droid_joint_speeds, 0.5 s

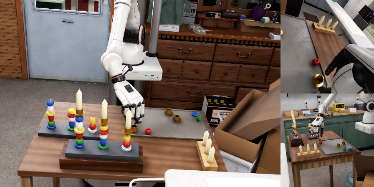R joints 17 29 111 53 40 -119, 628 -38 68, 0 1 -100, 77 64 1, 22, tips 21 36 176, 21 97 179, 9 62 105, -14 57 93, -30 55 84. Torso joints 536. Camera 1935 -219 874, -88 14 -45, 12 99 8

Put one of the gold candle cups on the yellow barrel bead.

[-0.01, 0.00, 0.00, 0.01, -0.01, 0.00, 0.84, 0.000, 0.000, 0.000, 0.000, 0.000, 0.000, 0.000, 0.000, 0.000, 0.000, 0.000, 0.000, 0.000, 0.000, 0.000, 0.000]
